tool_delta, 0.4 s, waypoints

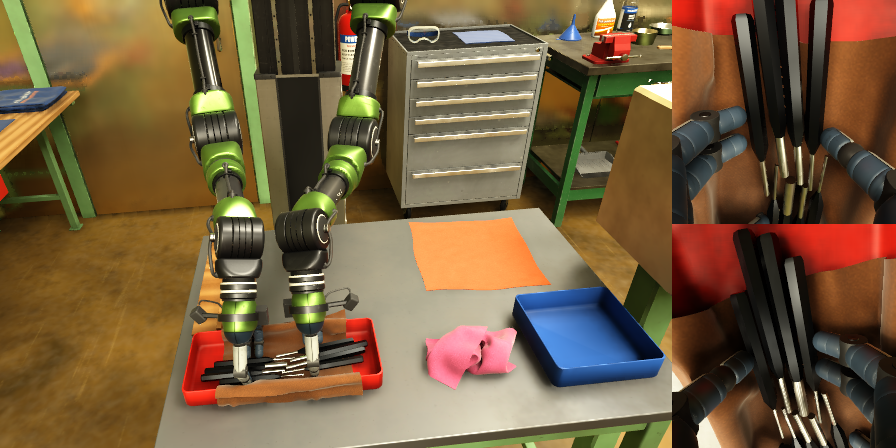R -180 684 609, 0 100 -1, 2 1 100, 45, tips 0 -32 145, 12 30 147, -12 31 147. L -68 686 635, 0 100 4, 8 4 -100, 55, tips 0 37 145, 12 -36 147, -12 -36 147. Base. Camera 1560, -2 54 84, 100 4 0

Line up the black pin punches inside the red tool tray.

R500502502500500500501t500499499i500504499m500497499 L504501500500500500503t500501500i500498500m500498500 B500500500
